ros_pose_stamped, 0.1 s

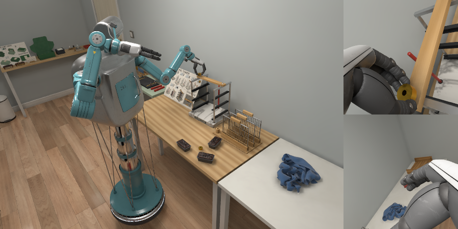R 418 -196 1549, 35 80 -49, 92 -39 1, 96, tips 15 -12 123, 21 106 124, 4 106 125. L 377 611 1130, 1 1 -100, -91 -41 -1, 23, tips 15 -27 124, 24 -65 125, 7 -65 125. Base. Camera 952 -1103 1871, -38 76 -52, 91 40 -8
right_pose: {position: {x: 0.4184, y: -0.1957, z: 1.5493}, orientation: {x: -0.719, y: -0.479, z: -0.423, w: 0.274}}
right_gripper: {position: 0.0960}
right_thumb: {thumb_x: 0.0150, thumb_y: -0.0120, thumb_z: 0.1231}
right_index: {index_x: 0.0212, index_y: 0.1056, index_z: 0.1243}
right_middle: {middle_x: 0.0040, middle_y: 0.1063, middle_z: 0.1253}
left_pose: {position: {x: 0.3769, y: 0.6111, z: 1.1305}, orientation: {x: -0.839, y: 0.544, z: -0.002, w: 0.006}}
left_gripper: {position: 0.0225}
left_thumb: {thumb_x: 0.0154, thumb_y: -0.0274, thumb_z: 0.1237}
left_index: {index_x: 0.0237, index_y: -0.0652, index_z: 0.1248}
left_middle: {middle_x: 0.0067, middle_y: -0.0646, middle_z: 0.1249}
base: {forward: 0.0000, left: 0.0000, turn_left: 0.000}

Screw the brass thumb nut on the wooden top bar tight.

right_pose: {position: {x: 0.4190, y: -0.1964, z: 1.5490}, orientation: {x: -0.719, y: -0.479, z: -0.423, w: 0.274}}
left_pose: {position: {x: 0.3777, y: 0.6103, z: 1.1306}, orientation: {x: -0.837, y: 0.548, z: -0.005, w: 0.003}}
left_gripper: {position: 0.0081}
left_thumb: {thumb_x: 0.0139, thumb_y: -0.0334, thumb_z: 0.1227}
left_index: {index_x: 0.0231, index_y: -0.0611, index_z: 0.1238}
left_middle: {middle_x: 0.0065, middle_y: -0.0610, middle_z: 0.1236}
base: {forward: 0.0001, left: -0.0002, turn_left: 0.000}
